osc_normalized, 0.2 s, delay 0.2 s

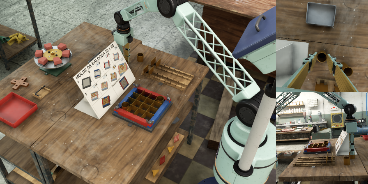R 965 -280 63, 1 0 -100, 0 -100 0, 45. Base. Camera -54 1171 1403, 39 -62 -68, -85 -53 0

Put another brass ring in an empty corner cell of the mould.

[-0.012, -0.004, 0.158, 0.000, 0.000, 0.000, 0.62, 0.000, 0.000, 0.000]
